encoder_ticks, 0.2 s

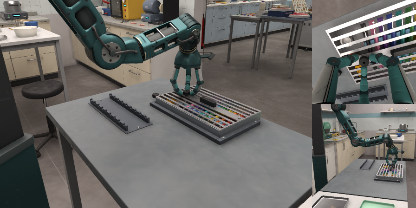R joints 36 23 82 30 -78 132, 494 -234 54, 0 0 -100, -98 -22 0, 31, tips 0 -24 152, 20 12 152, -21 12 153. Torso joints 819. Base. Camera -347 -496 402, 83 38 -42, 41 -91 -2
2456,2307,2983,2384,1163,3551,31,0,-24,152,20,12,152,-21,12,153,819,0,0,2048

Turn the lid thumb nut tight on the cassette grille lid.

2477,2367,2883,2486,1021,3275,32,0,-24,152,21,12,152,-21,12,153,819,0,0,2048
